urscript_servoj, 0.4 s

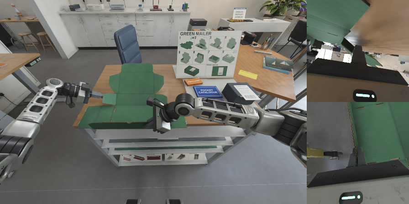R joints 56 34 -81 111 68 -50 -21, 377 32 899, 8 64 -76, 99 1 11, 3. L joints 38 35 -16 56 92 -80 98, 563 280 901, 29 -77 -56, 94 35 0, 0. Torso joints 455. Base. Head 0 47. Camera 120 0 1328, 68 0 -73, 0 -100 0
servoj([0.9810, 0.6013, -1.4099, 1.9362, 1.1847, -0.8742, -0.3682]) # right
rq_move(248) # right
servoj([0.6667, 0.6113, -0.2757, 0.9732, 1.6050, -1.4015, 1.7183]) # left
rq_move(255) # left
set_torso([0.455])
set_base([0.000, 0.000, 0.0000])
set_head([0.0007, 0.8185])

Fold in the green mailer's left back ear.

servoj([0.9828, 0.5968, -1.4105, 1.9253, 1.2056, -0.8748, -0.3884]) # right
rq_move(245) # right
servoj([0.5983, 0.6112, -0.2890, 1.2166, 1.6025, -1.4204, 1.8525]) # left
rq_move(254) # left
set_base([0.000, 0.000, 0.0003])
set_head([0.0005, 0.8173])
